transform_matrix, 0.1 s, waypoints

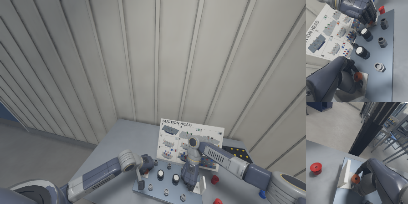R 391 -125 98, 0 -15 -99, -95 30 -5, 13, tips 14 27 124, 16 65 126, 6 43 72, -10 40 64, -21 39 57. L 390 134 97, 0 15 -99, -70 70 11, 12, tips 16 -28 124, 15 -67 125, 6 -44 72, -10 -40 64, -21 -39 58. Base. Camera 120 23 767, 82 21 -54, 25 -97 0
right matrix: -0.299 -0.954 0.000 0.391 -0.943 0.296 -0.151 -0.125 0.145 -0.045 -0.988 0.098; gripper: 0.013; thumb: 0.014 0.027 0.124; index: 0.016 0.065 0.126; middle: 0.006 0.043 0.072; ring: -0.010 0.040 0.064; little: -0.021 0.039 0.057
left matrix: -0.712 -0.702 -0.003 0.390 -0.694 0.704 0.153 0.134 -0.105 0.111 -0.988 0.097; gripper: 0.012; thumb: 0.016 -0.028 0.124; index: 0.015 -0.067 0.125; middle: 0.006 -0.044 0.072; ring: -0.010 -0.040 0.064; little: -0.021 -0.039 0.058
base: 0.000 0.000 0.000

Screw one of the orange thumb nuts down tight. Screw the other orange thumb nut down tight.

right matrix: -0.794 -0.608 0.002 0.391 -0.601 0.784 -0.154 -0.125 0.092 -0.124 -0.988 0.098; gripper: 0.000; thumb: 0.017 0.045 0.119; index: 0.018 0.047 0.119; middle: 0.006 0.043 0.069; ring: -0.010 0.040 0.061; little: -0.020 0.040 0.054
left matrix: -0.984 -0.176 -0.002 0.390 -0.174 0.974 0.148 0.134 -0.024 0.146 -0.989 0.098; gripper: 0.000; thumb: 0.016 -0.042 0.120; index: 0.018 -0.049 0.120; middle: 0.006 -0.044 0.069; ring: -0.010 -0.040 0.060; little: -0.020 -0.039 0.054
base: 0.000 0.000 0.001
